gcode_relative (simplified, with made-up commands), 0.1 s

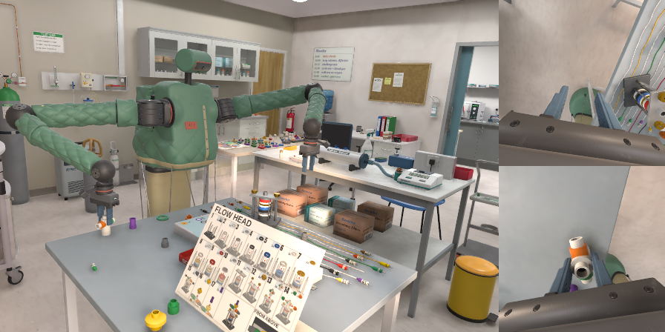R 359 -595 57, 0 -1 -100, -93 -36 0, 33. L 688 278 228, 0 0 -100, 5 -100 0, 48. Base. Camera 1728 -1133 642, -70 68 -23, 69 72 5

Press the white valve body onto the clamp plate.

T1 G91 G1 X0.7 Y0.7 Z9.9 A0.1 B0.2 C0.5 S19.2
